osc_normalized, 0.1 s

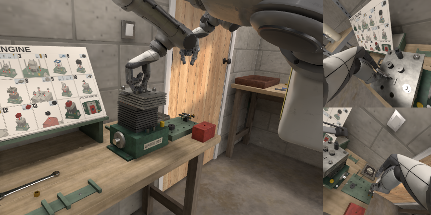R 592 -249 352, 0 0 -100, 100 -1 0, 12, tips 15 30 134, 16 70 136, 7 47 81, -11 44 71. L 611 17 255, 0 0 -100, -60 -80 0, 0, tips 17 -41 133, 18 -60 134, 7 -47 78, -11 -44 69. Base. Camera 42 512 422, 64 -71 -29, -73 -68 6

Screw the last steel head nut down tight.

[0.000, 0.000, 0.000, 0.000, 0.000, 0.000, 0.78, 0.000, 0.000, 0.000, 0.000, 0.000, 0.000, 0.000, 0.000, 0.000, 0.000, 0.000, 0.000, 0.001, 0.003, -0.002, -0.002, 0.001, -0.299, 1.00, 0.001, 0.008, 0.005, 0.004, -0.006, 0.003, 0.000, 0.000, 0.000, 0.000, -0.004, -0.012, 0.000, 0.000, 0.000]
